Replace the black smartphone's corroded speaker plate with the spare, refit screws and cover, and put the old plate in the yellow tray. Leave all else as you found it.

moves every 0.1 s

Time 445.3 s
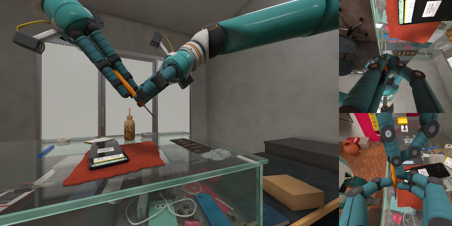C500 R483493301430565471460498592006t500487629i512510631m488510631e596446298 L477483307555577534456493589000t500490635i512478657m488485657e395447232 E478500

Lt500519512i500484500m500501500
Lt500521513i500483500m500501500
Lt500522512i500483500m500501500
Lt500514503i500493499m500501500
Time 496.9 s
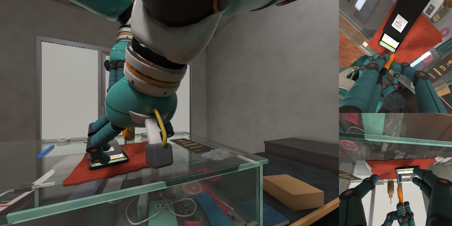C500 R482516301463570562414500449074t500454646i512546646m488545646e557434300 L477497316499600498548503588000t500499636i512479657m488484657e433447257 E478500

L504501500497543502500
L503501498498551502500t500496497e507500503
L502502496499553501500t500494497
L500501495500554500500t500494498
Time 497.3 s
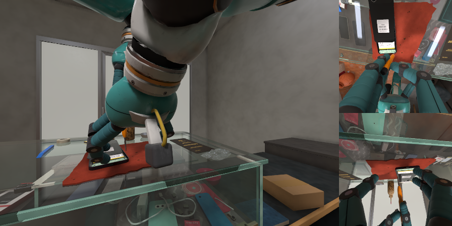C500 R482516301463570562414500449074t500454646i512546646m488545646e557434299 L478497315494600498593506535000t500497636i512479657m488484657e435447258 E478500

L499502495499553500500t500497501
L498501496499553500500t500497501i500502500
L498501496500554499500t500494498
L498501496500554499500t500497498i501504499
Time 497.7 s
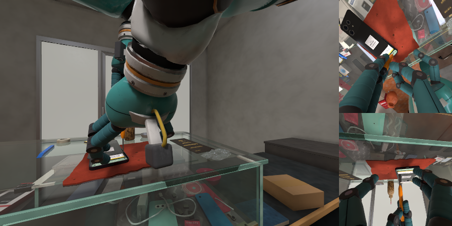C500 R482516301463570562414500449074t500454646i512546646m488545646e557434299 L477498313494600503590507457000t500495638i512477657m488484657e430449257 E478500

L497501496499553500500t500503501i501505499
L496501497499553500500t500504501i501505499
L496501497499554500500
L495501498500553499500t500504501
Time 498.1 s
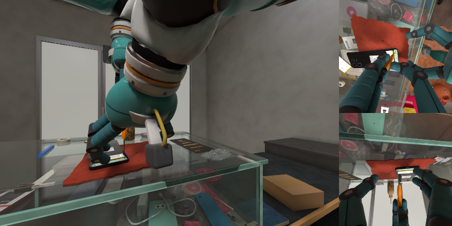C500 R482516301463570562414500449074t500454646i512546646m488545646e557434299 L476498312497600506531506405000t500498639i512480656m488484657e425452256 E478500

L495501499500554499500t500504501i500501500
L496501500500553500500t500502500
L496501501499550500500t500498498i500501500
L498502501499531500500t500495497
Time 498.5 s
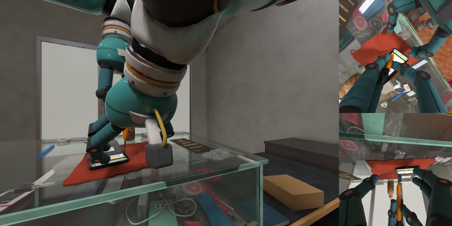C500 R482516301463570562414500449074t500454646i512546646m488545646e557434300 L474498311503600506455507411001t500500640i512481656m488484657e421456256 E478500

L499502501500511500500t500494497
L500501500t500493497
hold
Lt500494498i500503499
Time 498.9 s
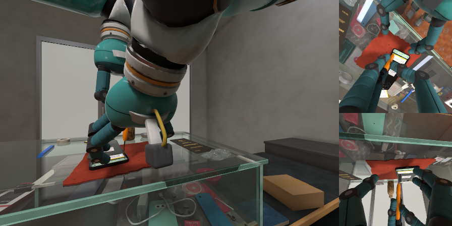C500 R482516301463570562414500449074t500454646i512546646m488545646e557434300 L474499312503600506446507416000t500496638i512479656m488483657e421457256 E478500

Lt500494497m500502500
Lt500494496i501505499
Lt500500499i501505499
hold
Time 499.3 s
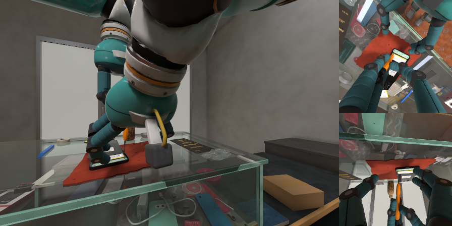C500 R482516301463570562414500449074t500454646i512546646m488545646e557434299 L474499312503600506446507416000t500495638i512479656m488483657e421457256 E478500

hold
L501502500t500504501
L502504499t500504501m500501500
Lt500504501
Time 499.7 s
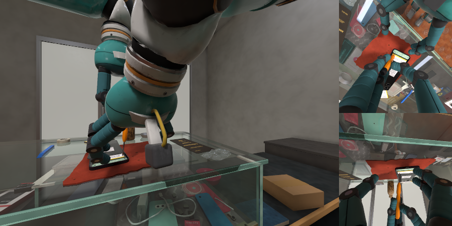C500 R482516301463570562414500449074t500454646i512546646m488545646e557434299 L474500311503600506446507416000t500499639i512481656m488485657e421457256 E478500

L501501500t500503500i500501500m500499500
Lt500499499i499500500
Lt500495497i499499500
hold
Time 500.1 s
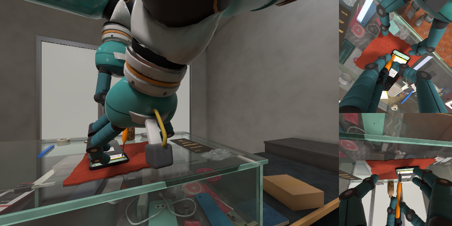C500 R482516301463570562414500449074t500454646i512546646m488545646e557434299 L474500311503600506446507416000t500499639i512482656m488485657e421457256 E478500

hold
Lt500492497i500501500
Lt500491497m500501500
Lt500490496i500502500
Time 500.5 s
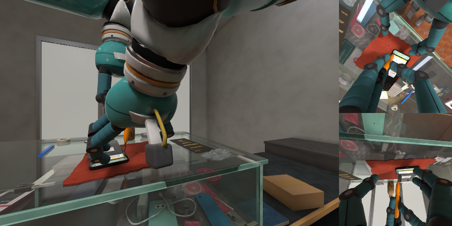C500 R482516301463570562414500449074t500454646i512546646m488545646e557434299 L474500311503600506446507416000t500495638i512479656m488483657e421457256 E478500

Lt500490494i501504499m499503499
Lt500493494i501507499m499504499
Lt500502499i502508498m499503499
hold
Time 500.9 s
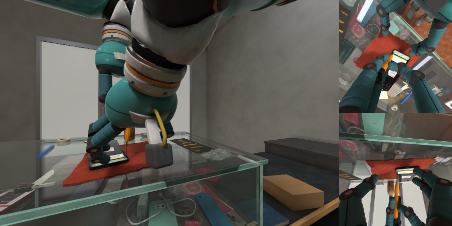C500 R482516301463570562414500449074t500454646i512546646m488545646e557434299 L474500311503600506446507416000t500493637i512478656m488484657e421457256 E478500

hold
Lt500503500
Lt500506501i500504499m500499500
Lt500508501
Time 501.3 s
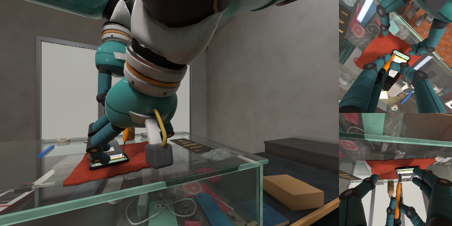C500 R482516301463570562414500449074t500454646i512546646m488545646e557434299 L474500311503600506446507416000t500498638i512482655m488486656e421457256 E478500

Li499502500
Lt500496497i499499500
L500501500501500499500t500490494i499498500
L500502500502500498500
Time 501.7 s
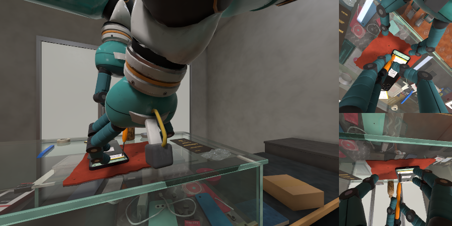C500 R482516301463570562414500449074t500454646i512546646m488545646e557434299 L474500311504600506446507416000t500498636i512482655m488485656e420458256 E478500

Le495499497
Lt500498502
Lt500497501i500502500m500501500
Li500503499
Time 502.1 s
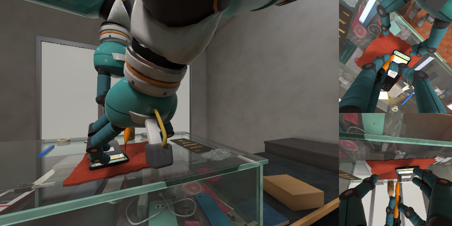C500 R482516301463570562414500449074t500454646i512546646m488545646e557434299 L475501311505600508447509416000t500495637i512479655m488483656e419457255 E478500

Lt500496499m500502500
Lt500496498
Lm500503499
hold
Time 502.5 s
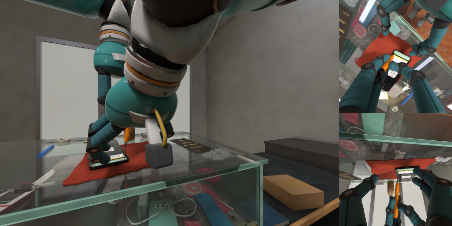C500 R482516301463570562414500449074t500454646i512546646m488545646e557434299 L475501311505600508447509416000t500494637i512479655m488483656e419457255 E478500

L500500500500500499500
L499501499501500499500
L499503498501500499500
L499503498
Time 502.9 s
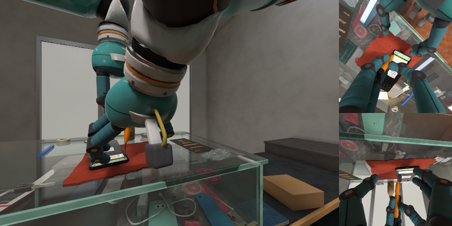C500 R482516301463570562414500449074t500454646i512546646m488545646e557434299 L474501311506599509447511416000t500493637i512479655m488484656e418458255 E478500

hold
L500502500
hold
L500502500
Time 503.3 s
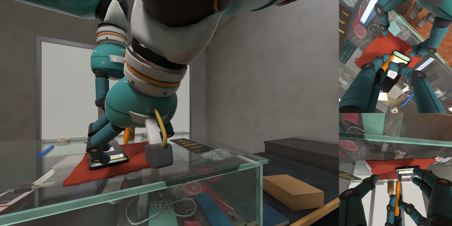C500 R482516301463570562414500449074t500454646i512546646m488545646e557434299 L474502311507599509447511416000t500493637i512479655m488484656e418458255 E478500

L500503500
hold
L500502500500497500500
L502502500500480500500
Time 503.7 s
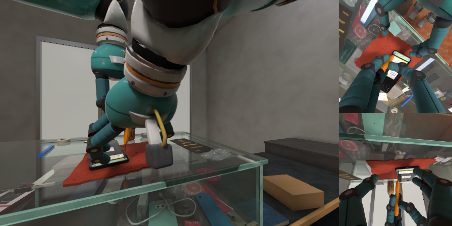C500 R482516301463570562414500449074t500454646i512546646m488545646e557434300 L474502311507599509448511415000t500493636i512478655m488484656e417458255 E478500

L504502499500461500500
L505502499500452501500
L505502501500451501500
L505502502500451500500
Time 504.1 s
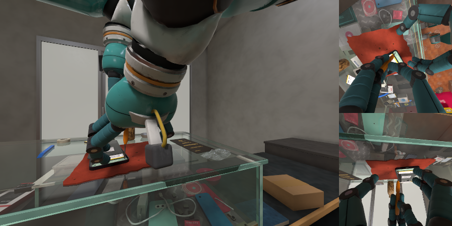C500 R482516301463570562414500449074t500454646i512546646m488545646e557434300 L476502311500599511509511401000t500493636i512478655m488484656e421456256 E478500

L505502503501451500500
L504501503501450501500
L503501504500451500500
L503501505500451500500
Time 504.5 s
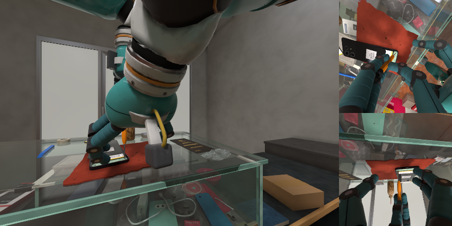C500 R482516301464570562414500449074t500454646i512546646m488545646e557434300 L477502312493599508574511433000t500493636i512479654m488484656e427453257 E478500

L502501505501451500500
L501501505501450501500
L500501506500451500500
L499501506501451500500
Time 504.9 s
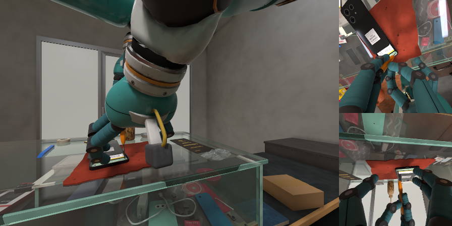C500 R482516301463570562414500449074t500454646i512546646m488545646e557434300 L478502314489599500599511500000t500493637i512479654m488484656e433452259 E478500

L498501505501451501500
L497501505501450501500
L496501505501451500500
L495501504501451500500e503497500
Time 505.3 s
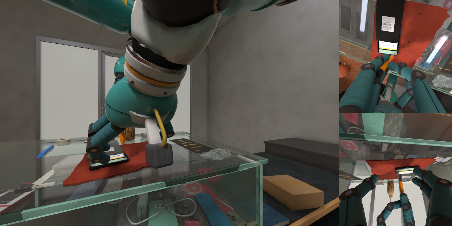C500 R482516301463570562414500449074t500454646i512546646m488545646e557434300 L477502316491599493574511566000t500493637i512479654m488484656e437452260 E478500

L495501503500450501500
L494501502500451501500
L495501500501451500500
L495499499501451500500
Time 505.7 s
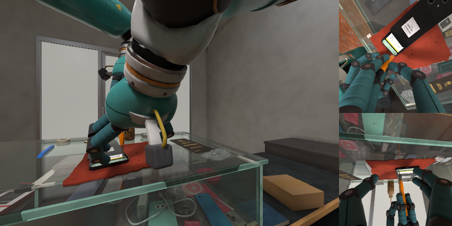C500 R482516301463570562414500449074t500454646i512546646m488545646e557434299 L475503316498599489510511599000t500493636i512478655m488484656e436451259 E478500

L495500498500451500500
L495500498500451500500
L496500497500452501500
L496500496500451501500
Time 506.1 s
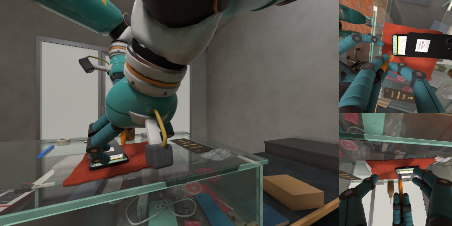C500 R482516301463570562414500449074t500454646i512546646m488545646e557434299 L473503315506599491441511580000t500493636i512478655m488484656e430449257 E478500

L497500496500451500500
L498500495500451500500
L500500495500455500500
L500500497500471500500
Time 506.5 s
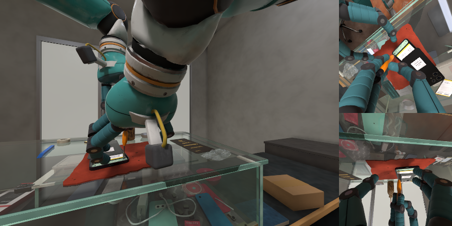C500 R482516301463570562414500449074t500454646i512546646m488545646e557434299 L472503313510599497403511522000t500493637i512478655m488484656e424445253 E478500

hold
hold
L500500500500500500500
hold
hold
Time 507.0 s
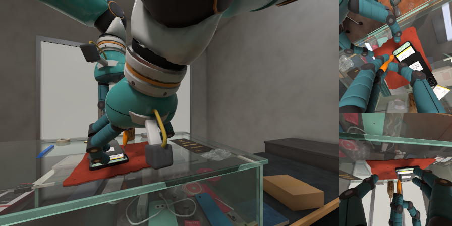C500 R482516301463570562414500449074t500454646i512546646m488545646e557434299 L472503313511599498401511513000t500493637i512478655m488484656e424444253 E478500

L500498500
L500495501500504500500
L501495503499522500500
L502499505499541501500
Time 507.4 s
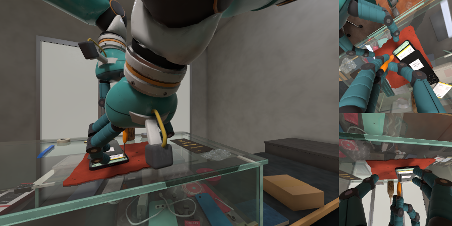C500 R482516301463570562414500449074t500454646i512546646m488545646e557434299 L472501314510599496404511526000t500493636i512478655m488484656e425445254 E478500

L504501506499551500500
L504500505500552500500
L504499503500552500500
L505499502500552500500
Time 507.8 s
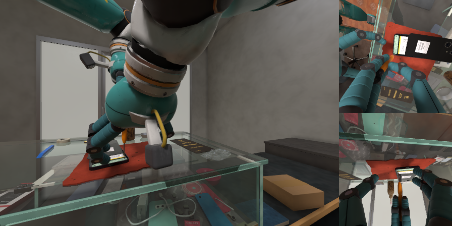C500 R482516301464570562414500449074t500454646i512546646m488545646e557434299 L474501315504599490450511586000t500493637i512478655m488484656e432449258 E478500

L506500502500553500500
L506500501500553499500
L505500499500552499500
L505500498500553500500
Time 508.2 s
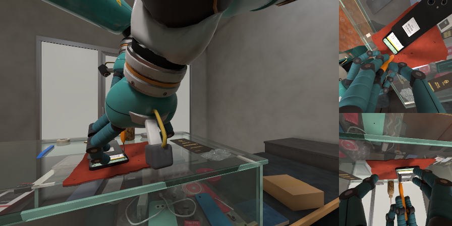C500 R482516301463570562414500449074t500454646i512546646m488545646e557434299 L476501316496599490526510596000t500493637i512478655m488484656e437451260 E478500

L504500497500552500500e502497500
L504500497500552500500e498496499
L503499496500553500500
L502500495499552500500
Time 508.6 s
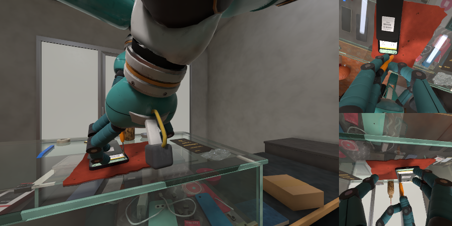C500 R482516301464570562414500449074t500454646i512546646m488545646e557434300 L478501315490599497586511549000t500493637i512478655m488484656e436450259 E478500

L501499495499553499500
L500500495500553499500
L499500495500552500500
L497500495499552500500
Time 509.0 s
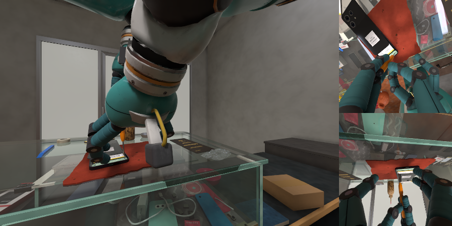C500 R482516301463570562414500449074t500454646i512546646m488545646e557434300 L478501313490599505596511473000t500493636i512478655m488484656e430451258 E478500

L497500496499552500500
L496501496499551499500
L496500497499552499500
L495500498500553500500
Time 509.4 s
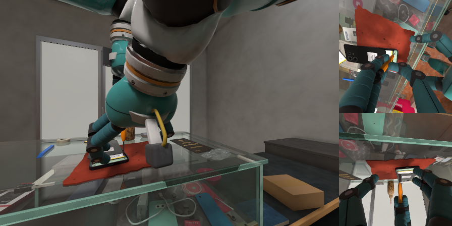C500 R482516301463570562414500449074t500454646i512546646m488545646e557434300 L476501311497599510548510413000t500493637i512478655m488484656e423454256 E478500

L495499499500553500500
L495500500499553500500
L494500501499553500500
L495500502499549500500
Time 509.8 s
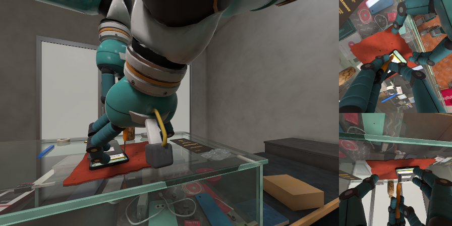C500 R482516301463570562414500449074t500454646i512546646m488545646e557434300 L474500311505599510471511405000t500493637i512478655m488484656e418457255 E478500

L497501501500530500500
L500502500500511500500
L500501500500502500500
hold
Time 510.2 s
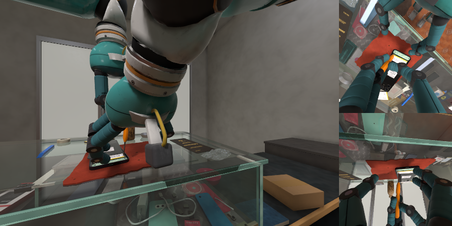C500 R482516301463570562414500449074t500454646i512546646m488545646e557434300 L473501311507599508446511416000t500493636i512478655m488484656e418459255 E478500

hold
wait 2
L502501500
L503502499
hold
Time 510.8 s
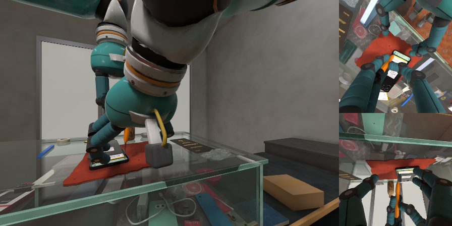C500 R482516301463570562414500449074t500454646i512546646m488545646e557434299 L474501311507599508447511416000t500493637i512478655m488484656e418459255 E478500

L500501500
L500501500
L500502500
L500502500
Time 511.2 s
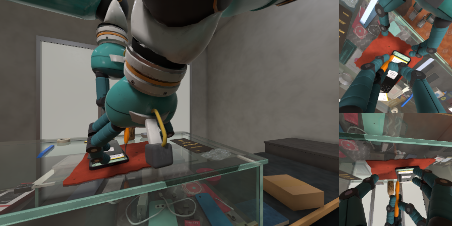C500 R482516301463570562414500449074t500454646i512546646m488545646e557434300 L474502311507599508447511416000t500493637i512478655m488484656e418459255 E478500

L500502500
L500503500
hold
L499503500
